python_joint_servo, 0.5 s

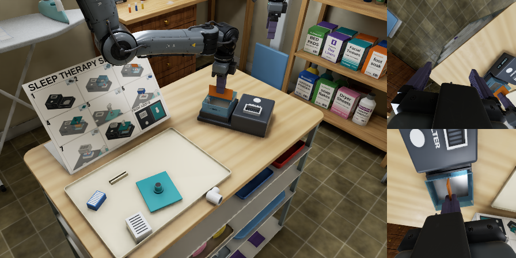R joints 6 -4 -36 80 -8 -87 58, 383 12 117, 0 0 -100, -24 -97 0, 3. L joints 23 3 7 76 1 -99 -9, 557 319 226, 0 0 -100, 0 -100 0, 94. Torso joints 786. Base. Camera 416 -949 742, -10 75 -65, 99 15 1
right.servo_j([0.098, -0.064, -0.620, 1.403, -0.145, -1.519, 1.007])
right.gripper.move(0.003)
left.servo_j([0.395, 0.055, 0.123, 1.333, 0.021, -1.731, -0.155])
left.gripper.move(0.094)
torso.move(0.786)
base.move(0.000, 0.000, 0.000)

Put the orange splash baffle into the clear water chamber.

right.servo_j([0.106, -0.064, -0.626, 1.357, -0.139, -1.479, 1.006])
right.gripper.move(0.000)
